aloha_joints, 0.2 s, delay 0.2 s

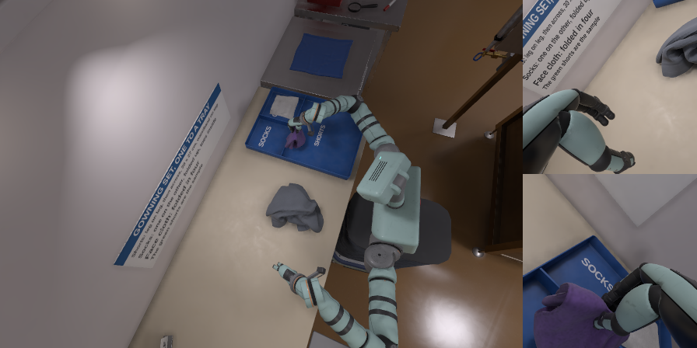R joints 84 77 -28 109 112 -121 93, 581 -286 136, 0 0 -100, 99 -12 0, 5, tips 9 23 105, 18 39 105, 3 42 107. L joints 93 118 -47 115 137 -83 36, 473 363 182, 0 0 -100, -95 30 0, 49, tips 12 -9 104, 18 -70 105, 4 -70 105. Torso joints 99. Base. Camera 466 385 1213, 18 -35 -92, -96 -25 -10
[1.629, 2.068, -0.814, 2.009, 2.396, -1.447, 0.631, 0.61, 0.012, -0.009, 0.104, 0.018, -0.070, 0.105, 0.004, -0.070, 0.105, 1.462, 1.346, -0.489, 1.910, 1.947, -2.116, 1.630, 0.06, 0.009, 0.023, 0.105, 0.018, 0.039, 0.105, 0.003, 0.042, 0.107, 0.099, 0.000, 0.000, 0.000]

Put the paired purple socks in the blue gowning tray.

[1.631, 2.068, -0.812, 2.008, 2.398, -1.451, 0.633, 0.61, 0.012, -0.009, 0.104, 0.018, -0.070, 0.105, 0.004, -0.070, 0.105, 1.459, 1.225, -0.479, 1.749, 1.819, -2.098, 1.507, 0.00, 0.019, 0.071, 0.077, 0.013, 0.012, 0.086, 0.005, 0.025, 0.096, 0.098, 0.000, 0.000, 0.000]
